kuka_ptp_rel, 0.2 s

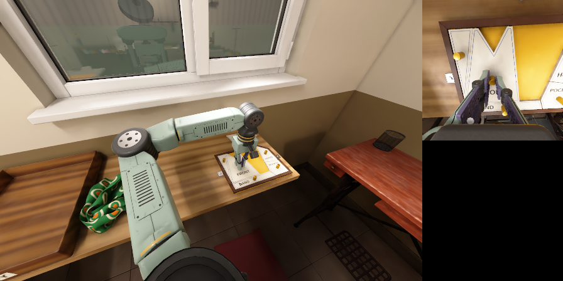R joints -23 97 82 112 81 95 88, 606 -251 34, 0 -1 -100, 4 -100 1, 12. Torso joints 578. Base. Head -14 40. Camera 238 -21 517, 74 -19 -64, -25 -97 0

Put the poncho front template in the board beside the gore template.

PTP_REL {A1 -0.12, A2 0.08, A3 0.00, A4 0.39, A5 0.37, A6 -0.22, A7 -0.23}
GRIP(25.8)
